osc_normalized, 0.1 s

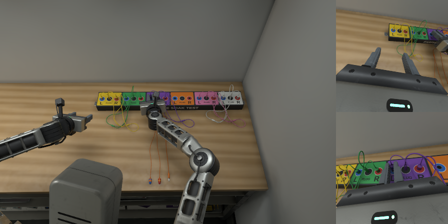R 728 -92 66, 91 19 -38, 20 -98 0, 11. L 542 171 159, 74 -9 -66, -12 -99 0, 60. Base. Camera 15 -197 977, 57 2 -82, 4 -100 1

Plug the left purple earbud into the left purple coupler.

[0.000, 0.000, -0.031, 0.000, 0.000, 0.000, 1.00, 0.000, 0.000, 0.000, 0.000, 0.000, 0.000, -0.09, 0.000, 0.000, 0.000]
